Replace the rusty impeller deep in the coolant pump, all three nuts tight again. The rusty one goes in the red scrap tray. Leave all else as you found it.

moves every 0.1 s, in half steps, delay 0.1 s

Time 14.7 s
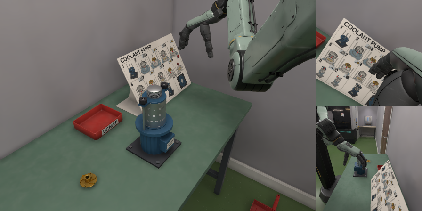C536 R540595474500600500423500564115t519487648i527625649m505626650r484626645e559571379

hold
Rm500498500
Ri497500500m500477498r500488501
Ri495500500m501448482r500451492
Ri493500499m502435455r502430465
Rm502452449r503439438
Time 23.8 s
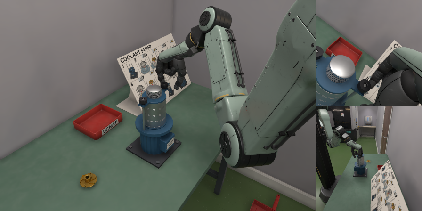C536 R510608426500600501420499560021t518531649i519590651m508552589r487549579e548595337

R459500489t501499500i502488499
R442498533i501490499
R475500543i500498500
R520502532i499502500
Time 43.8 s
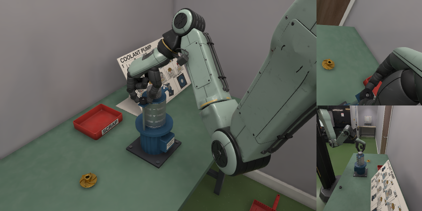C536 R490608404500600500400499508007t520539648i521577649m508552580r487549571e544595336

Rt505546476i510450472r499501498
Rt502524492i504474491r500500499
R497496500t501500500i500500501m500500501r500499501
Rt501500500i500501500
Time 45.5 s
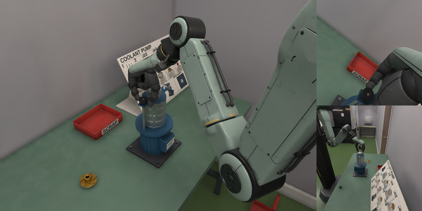C536 R491608402500600501419499558019t520530648i520585650m508552587r487548578e548598322

R480502475
R444500519499500498500i501490499
R455500543i500496499
R504502538i499500500r500500501
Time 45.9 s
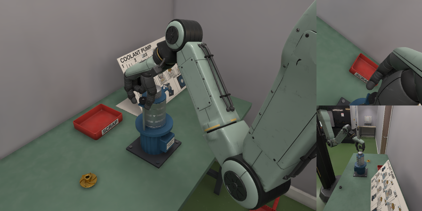C536 R484607401500600500419500558017t520530648i520581650m508552589r487548579e545597325

R530500535
R523498545t492503500
R532500528t490507499
R559502484t492511499
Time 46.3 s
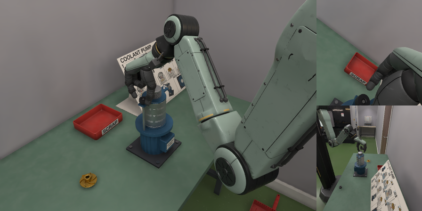C536 R489607409500600500419500559024t521524649i520582650m508552589r487548579e545596329

R542502459t499504499
R493498462t502500500
R471498464
R479502451i501494499
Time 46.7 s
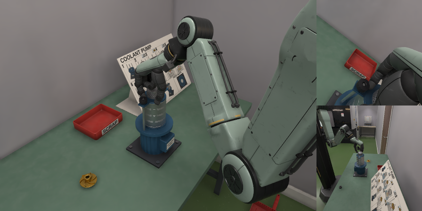C536 R494607404500600501419499559019t518532648i519588651m508552589r487548579e548598323

R469502474i502490498
R444500519t500499500i502488498
R458498541i500495499
R506500536i499500500m499500501
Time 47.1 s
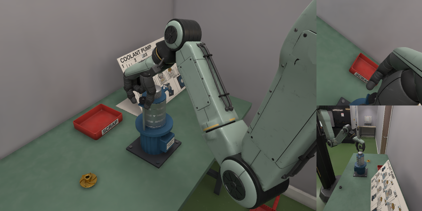C536 R486607400500600500419500559017t519531649i521581649m508552589r487548579e546597323

R529500536i499502501
R522500547
R531502526t492507499
R558502483t494511499
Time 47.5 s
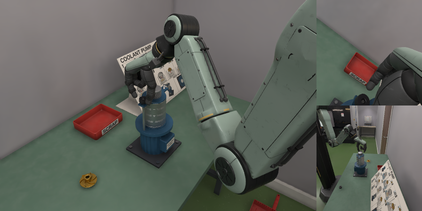C536 R489607409500600500419500559024t520524649i520582650m508552590r487548579e545596329

R543500458t499504500
R493498462t501500500
R470498465
R478502453
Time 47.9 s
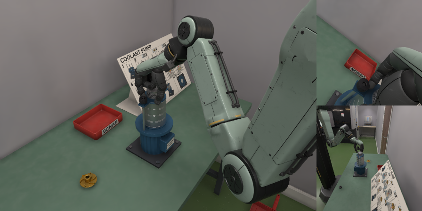C536 R494607404500600501419499559020t518531649i519588651m508552590r487548579e548598323

R471502472t501499500i502490498
R442500517i502488498
R457498542i501495499
R506500536i499500500
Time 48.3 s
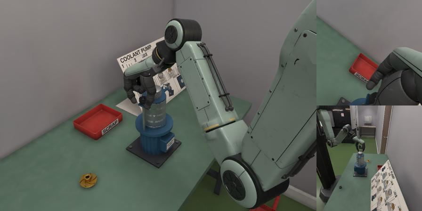C536 R486607400500600500419500559017t519530649i521581649m508552590r487548579e546597323

R530500535t499501500i499502501
R522500547
R531500526t492507499
R558502483t494511498
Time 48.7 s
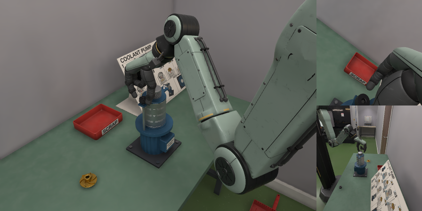C536 R489607409500600500419500559024t521524650i520583650m508552590r487548579e545596329

R543502458t499504499
R493498462t501500500
R470498465
R478500453i501493499
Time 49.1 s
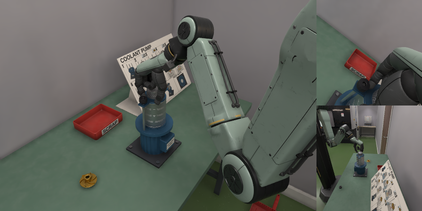C536 R494607404500600501419499559020t518531648i519588651m508552590r487548579e548598323

R471502472i502489498
R442500517i502487498
R457498542i500495499
R506500536i499501500
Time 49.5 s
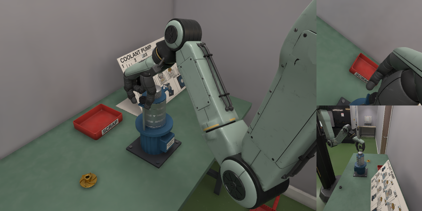C536 R486607400500600500419500559017t519530649i521581650m508552590r487548579e546597323

R529500536
R522500547
R532502528t492507499
R559502484t494511498i500501500
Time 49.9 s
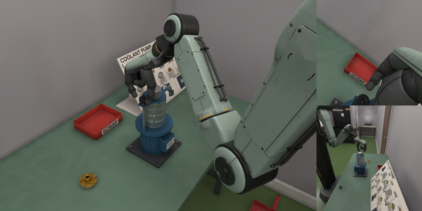C536 R488607408500600500419500559026t522522650i520581650m508552590r487548579e544596329

R543502458t499504499
R493498462t501500500
R470498462
R477502452
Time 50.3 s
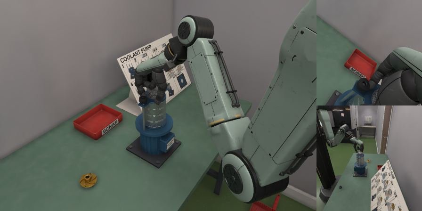C536 R493607403500600501419499559021t518531648i519590651m508552590r487548579e548598322

R469502474t501499500i502489499
R444498519i502487499
R457498542i500495500
R506500536i499500500
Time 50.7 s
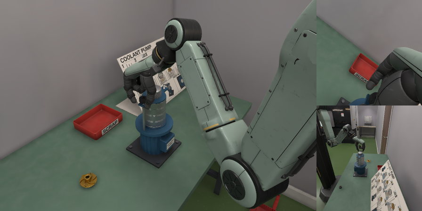C536 R486607400500600500419500559017t519530648i521581650m508552590r487548579e546597323

R530500535i499502500
R520500545t493503500i499502500
R531502526t492507499
R559502484t494511499i500501500
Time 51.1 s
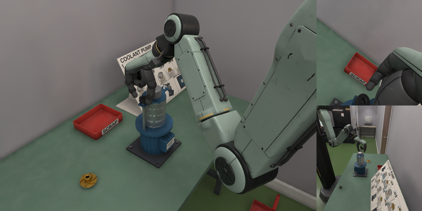C536 R488607408500600500419500559026t522522650i520581650m508552590r487548579e544596329

R543502458t499504499
R493498462t501500500
R465498482t502499500
R465500497
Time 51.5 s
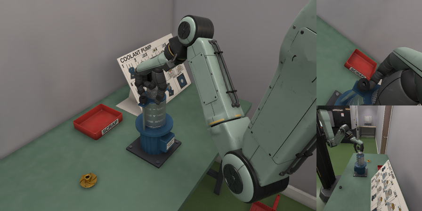C536 R494607404500600501419499559020t518531648i519588651m508552590r487548579e548598323

R479500506i501493499
Ri500497500
Ri500499500
hold
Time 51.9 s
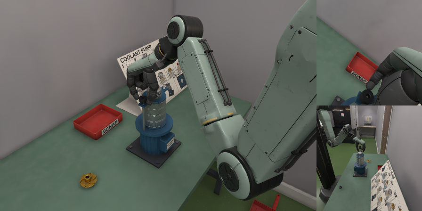C536 R489607404500600500419500559017t519531648i520582650m508552590r487548579e546597325

hold
R505500496
R514500492
R514500476
